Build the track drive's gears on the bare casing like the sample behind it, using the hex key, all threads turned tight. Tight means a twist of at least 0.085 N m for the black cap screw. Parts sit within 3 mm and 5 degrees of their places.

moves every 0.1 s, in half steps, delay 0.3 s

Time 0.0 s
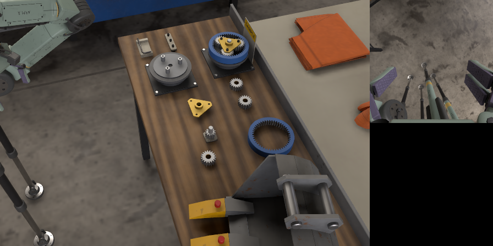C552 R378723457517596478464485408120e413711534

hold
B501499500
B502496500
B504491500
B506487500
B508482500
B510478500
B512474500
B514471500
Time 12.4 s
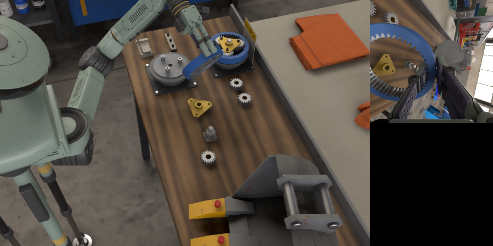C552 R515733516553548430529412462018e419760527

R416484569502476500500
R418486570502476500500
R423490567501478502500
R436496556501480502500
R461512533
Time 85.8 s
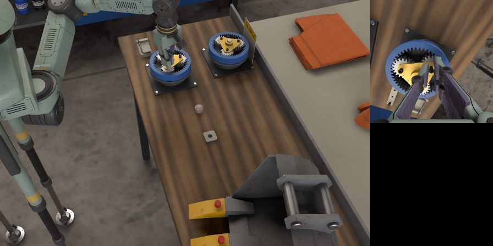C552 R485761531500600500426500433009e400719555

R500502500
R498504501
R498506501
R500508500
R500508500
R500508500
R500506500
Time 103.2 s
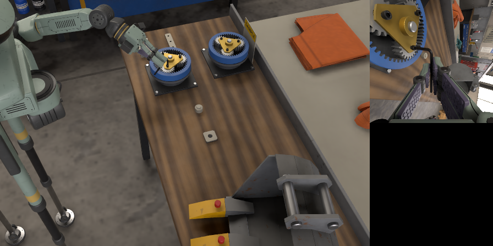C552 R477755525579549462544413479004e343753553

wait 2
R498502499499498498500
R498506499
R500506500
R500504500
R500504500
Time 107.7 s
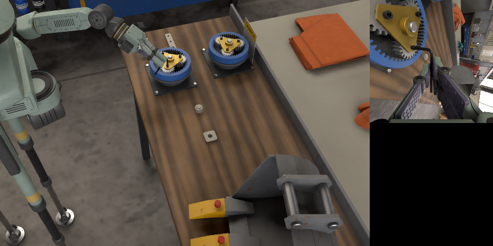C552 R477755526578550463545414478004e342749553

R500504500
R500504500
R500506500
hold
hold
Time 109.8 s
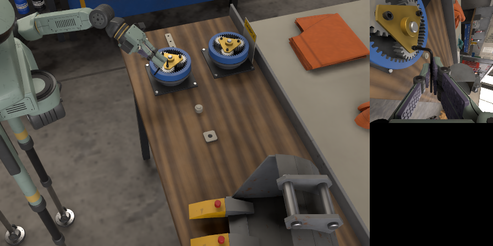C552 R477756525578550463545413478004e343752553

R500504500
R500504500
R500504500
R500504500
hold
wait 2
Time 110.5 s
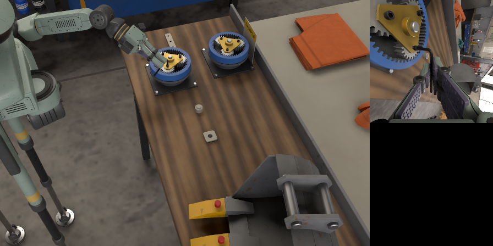C552 R477757525578550463545414478004e343752553

R500500500500500500509
hold
R500500500501500504500
R500500500506500510500
R502500499510500519500
R502498499514500526500
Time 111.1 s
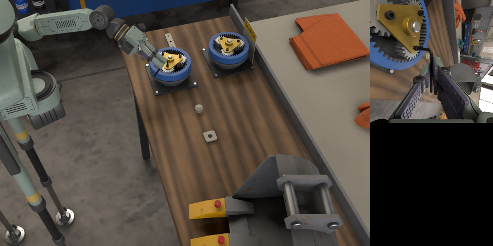C552 R477757525578550462545414478005e343752553

R502498499516500533500
R502496499516500533500
R502496499518500536500
R502498499518500536500e562436500
R502498499518500536500e574462509
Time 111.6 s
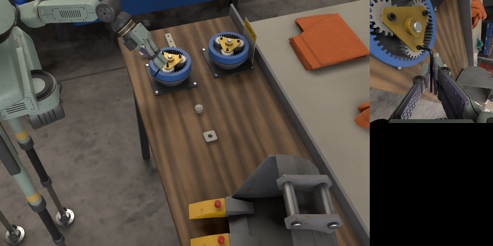C552 R478757525564570469563429469006e349736554

R504498499518500534500e581480515
R504498499518500536500e588484513
R505498497520500536500e594488510
R505500497520500536500e592490505
R504500499518500534500e589486498
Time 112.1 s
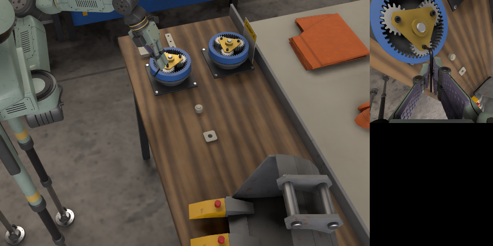C552 R478756525541589480580454461006e367721555

R502500499517500531500e577482491
R502500499514500526500e563484489
R502500499510500519490
R502500499505500512500e528494495
R500502500503500505500
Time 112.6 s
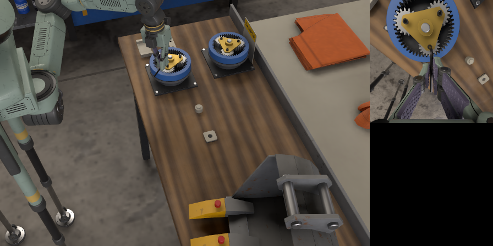C552 R479755524511599496589488456005e390718555

R500504500
R500506500
hold
hold
hold
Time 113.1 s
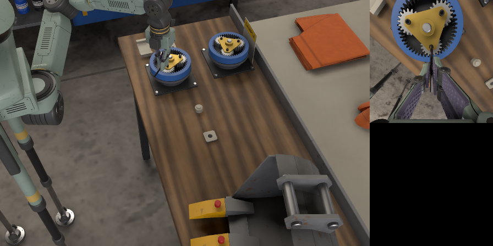C552 R480756524501600501590499456004e397716554

R498504501499508502500
R497502503498520501500
R492502508496538501500
R486500513494558500500
R482502520496584499500
R482502528498604499500
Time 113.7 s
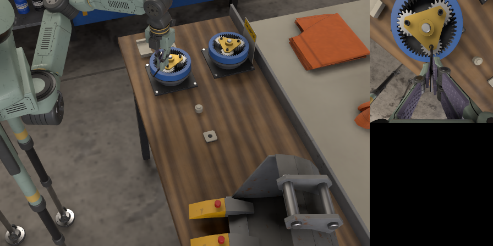C552 R479756524500600501587500450004e397717554

R488502532498612499500e497530512
R495502534500614500500e493506502
R502502533500612500500e498498499
R508502531501610498500e499492498
R515502529501614498500e503486495
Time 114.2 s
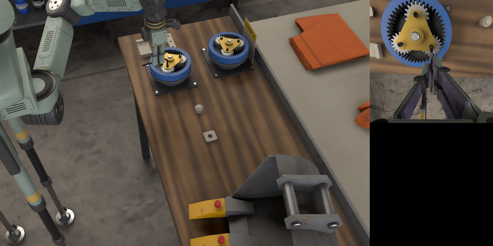C552 R475755530500600497526498404004e396727559

R522502526501616498500e512490495
R527502522501616498500e517486492
R533502517501618498500e524498496
R535502509501618498500e526496494
R535502501499616498500e530502495
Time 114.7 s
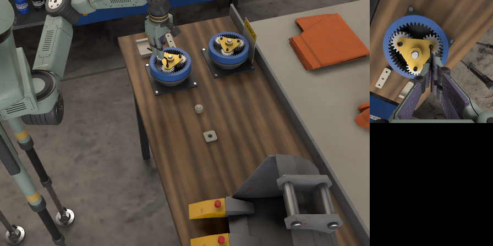C552 R477755538497600499431497428004e397725558

R535502493499618498500e522496493
R535502486499618498500e526500494
R528502478499616498500e529514499
R525502474499618498500e522504495
R518502470498616499500e516502496
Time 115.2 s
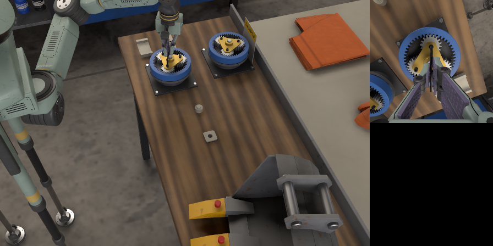C552 R486755541497600502404497527004e404723556

R511502466498614499500e518514501
R506502470498600499500
R500502477498576499500
R497494487498548499500
R499486496498514499500
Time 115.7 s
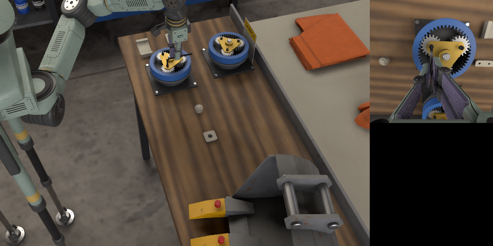C552 R492755535500600503468497595004e410725555

R499486512500464500500
R500494525500418500500
R494500531500394500500
R488500532500388500500
R480498528502386501500
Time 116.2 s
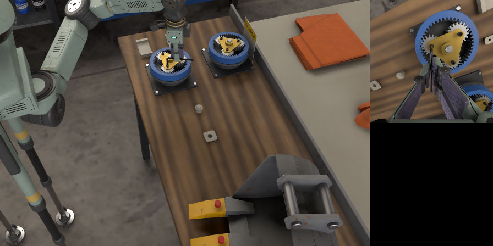C552 R492754532501600502504498600004e412726555

R476498523502388501500
R471500515500386500500
R470500511500388500500
R467498506499388502500
R468498498499386502500e466486497
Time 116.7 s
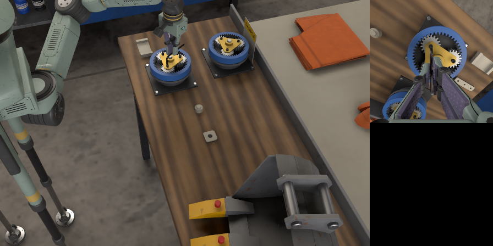C552 R488753539499600502417498556004e405719554

R470500490500386500500e471496501
R471502484500388500500e474504506
R474498479499388502500e479500503
R477498476499386502500e483500502
R487500472499386502500e491504502
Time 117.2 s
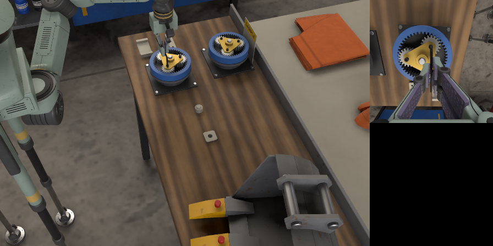C552 R480754540498600500410498457004e395714553

R492500469500388500500e499510504
R500500467500388500500e505506503
R505500466499388502500e510500501
R512500470499388502500e517500498
R519500474499386502500e519498497
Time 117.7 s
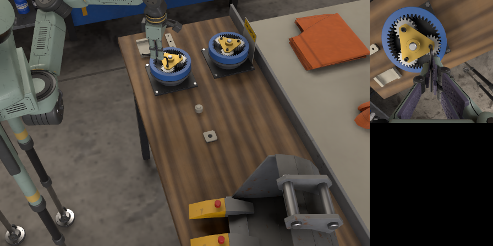C552 R475753533499600498491498400004e391715554

R524500477500384500500e527502499
R528500480502384501500e531506500
R530500487502386501500e529496493
R532500496500388500500e529496493
R532498502500384500500e532506498
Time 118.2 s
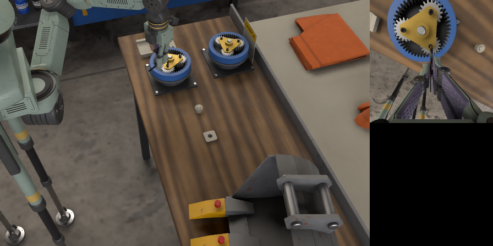C552 R479753525501600498581498441004e395715554

R531500508500388500500e526502496
R520502509500422500500e512492493
R507500504500468500500e502492494
Re498498499
hold
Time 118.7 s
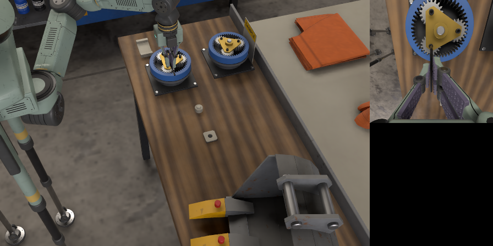C552 R487753524502600500592499540004e403715553

R500500500500500500500
R500502500
R500504500
R500508500
R500510500
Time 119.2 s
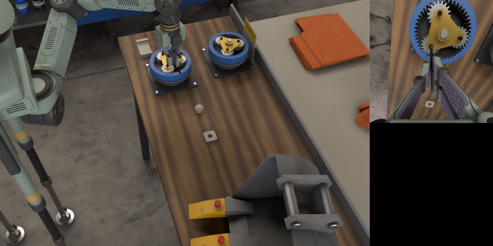C552 R488753525502600500585498553004e404714552

R499508498500506500500
R495504497500516500500
R489504495500542500500
R481502495498572501500
R472500497499596504500
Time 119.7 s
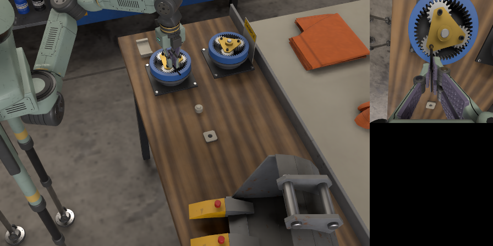C552 R488755525502600500587498550004e404715552

R467500500499610502500e499546520
R467500508500616500500e486530515
R469500515500618500500e475512510
R474500522500616500500e474504506
R478500527500616500500e474500504
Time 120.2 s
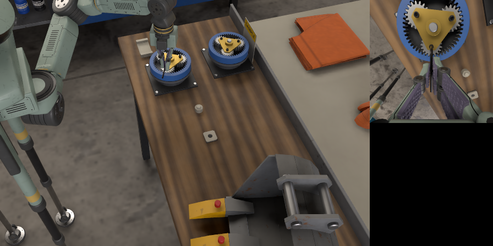C552 R481755524500600499597499475004e403723556

R486500531500614500500e484508504
R493500533502612501500e485500502
R500500533502614499500e495506503
R506500533501612498500e496500501
R513502530501612498500e499492498
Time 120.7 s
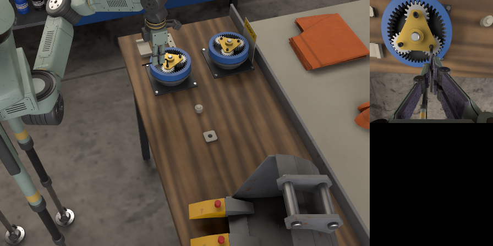C552 R475755530499600499526499403004e396726558

R521500530501616498500e507496498
R527500524501616498500e512492495
R530502518499616498500e514486493
R532500511499616498500e522490493
R536500505501618498500e530504497
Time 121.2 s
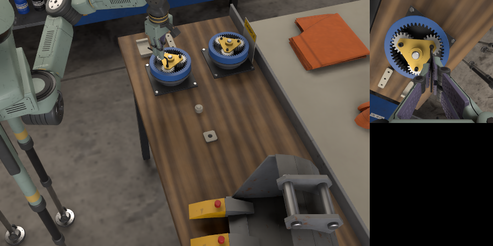C552 R478755538498600500429499430004e396726558

R536500497501618498500e528500495
R536500491499616498500e530506495
R531500483499618498500e526502494
R527502476499618498500e524500494
R522500473499618498500e525510498
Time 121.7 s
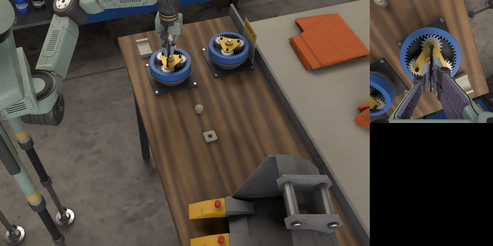C552 R486755540499600502404499528004e403724557

R514502469498618499500e525518500
R508502471498602499500e511500497
R502500478498580499500e503496497
R500494485498552499500e502500499
R500486494
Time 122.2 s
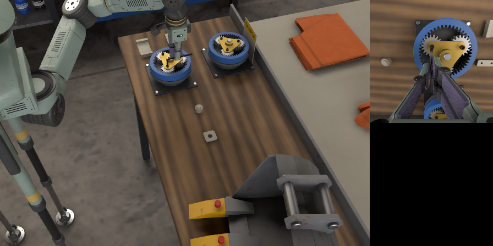C552 R492756534500600501479499598004e410726556

R500484508500476500500
R500492523500426500500
R494500531500396500500
R488500532500386500500
R480498528502388501500e469478498
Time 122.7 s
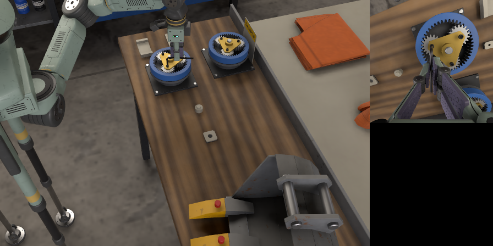C552 R492753532501600500496500600004e411724555

R476498523502388501500
R473502516500390500500
R470500511500390500500e464480497
R468498504499386502500e467488500
R466500497499384502500e470496503
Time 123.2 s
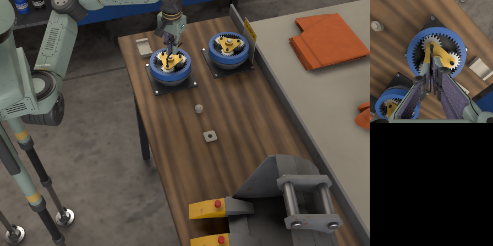C552 R488753540500600501412500548004e403718554

R469500492499388502500e471496501
R471500486500388500500e477502502
R474498479499386502500e482496499
R480500474499384502500e485498500
R487500470501388502500e497504503
